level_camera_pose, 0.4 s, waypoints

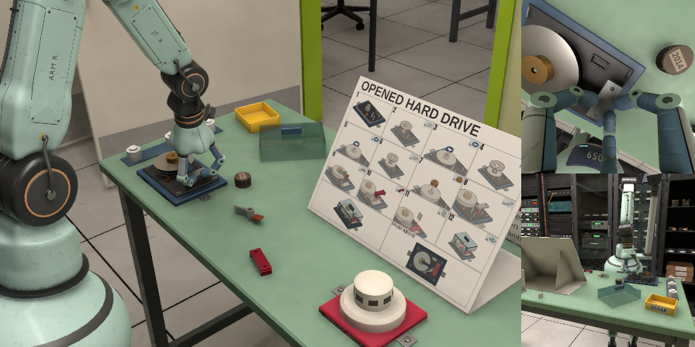R -187 710 1182, -4 99 14, 60 14 -79, 21, tips 0 -23 133, 14 10 131, -13 10 131. Base. Camera 748, -3 51 86, 100 6 0
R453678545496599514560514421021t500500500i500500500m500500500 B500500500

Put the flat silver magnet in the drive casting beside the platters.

R453679545496599514560514421006t500506497i499498499m501497498
